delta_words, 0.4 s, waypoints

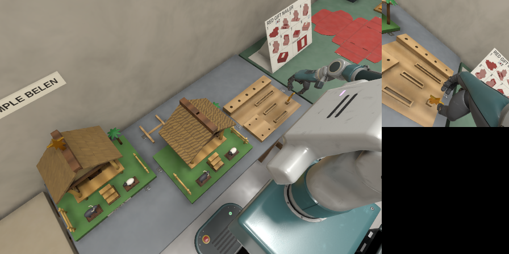R 492 791 675, 0 100 0, -67 0 74, 30, tips 15 24 124, 23 69 126, 6 69 125, -10 41 66, -22 39 60. Base. Camera 897, -2 86 51, 100 2 0

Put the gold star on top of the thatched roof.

R down 18 close 10t500505500i500495499m500496500r500500500l501500499 B500500500
